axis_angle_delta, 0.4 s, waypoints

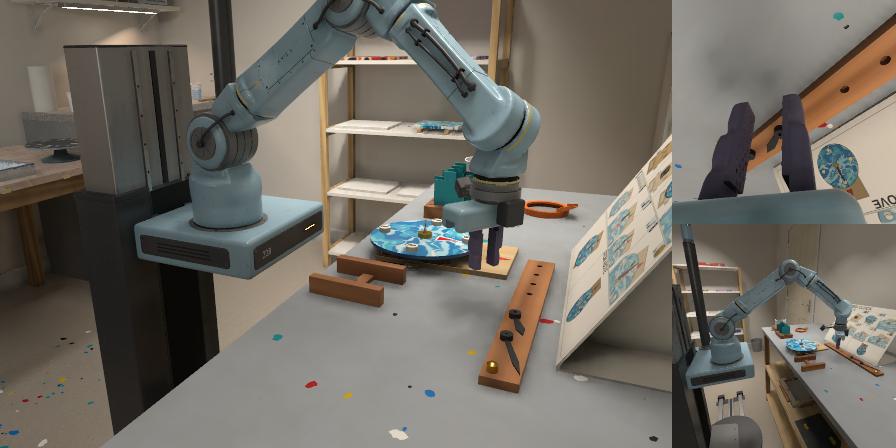R 637 -148 69, 0 0 -100, 60 80 0, 22. Base. Camera 766 -926 364, -42 86 -30, 90 43 -1

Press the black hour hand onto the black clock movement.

position: 5.1 -4.9 -1.3; rotation: -0.01 -0.01 -1.00 13.2
base: 0.0 0.0 0.0
